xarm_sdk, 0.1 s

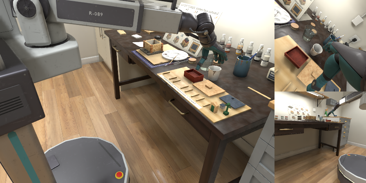R 627 -342 870, -4 2 -100, 100 -7 -4, 93, tips 15 -25 115, 21 118 109, 4 120 114, -12 120 110, -29 115 88. Base. Camera -150 -777 1267, 53 65 -54, 77 -64 -2
arm.set_servo_cartesian([627.5, -342.4, 869.6, -177.7, -0.9, 85.9])
arm.set_gripper_position(850)
arm.move_thumb(15.2, -25.4, 114.9)
arm.move_index(21.1, 118.1, 109.4)
arm.move_middle(4.0, 119.9, 113.7)
arm.move_ring(-12.4, 120.0, 109.7)
arm.move_little(-28.9, 115.2, 87.5)
base.move(0.0, 0.0, 0.0)

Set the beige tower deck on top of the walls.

arm.set_servo_cartesian([620.2, -374.7, 835.5, -177.4, -0.2, 80.9])
arm.move_index(21.1, 118.3, 109.3)
arm.move_middle(4.0, 119.5, 113.2)
arm.move_little(-29.0, 116.0, 87.3)
base.move(0.1, 0.2, 0.0)
